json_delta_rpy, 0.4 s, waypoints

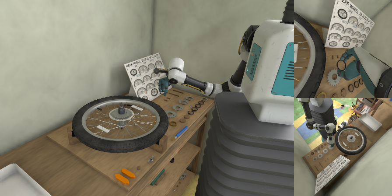R 383 -425 953, 0 -1 -100, 45 -89 1, 35, tips 15 22 124, 24 72 125, 6 73 125, -10 42 56, -22 42 51. Base. Camera 303 707 1477, 14 -88 -45, -98 -18 4

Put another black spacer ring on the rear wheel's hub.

{"arm": {"position": {"x": -0.4, "y": 0.3, "z": 0.2}, "grip": 0.22, "thumb": {"thumb_x": 0.8, "thumb_y": 16.6, "thumb_z": -4.2}, "index": {"index_x": -1.1, "index_y": -8.4, "index_z": -1.5}, "middle": {"middle_x": -0.1, "middle_y": -9.3, "middle_z": -2.6}, "ring": {"ring_x": -0.1, "ring_y": 0.2, "ring_z": -0.1}, "little": {"little_x": 0.5, "little_y": -0.4, "little_z": 0.2}}, "base": {"forward": 1.1, "left": -1.0, "turn_left": 6.0}}
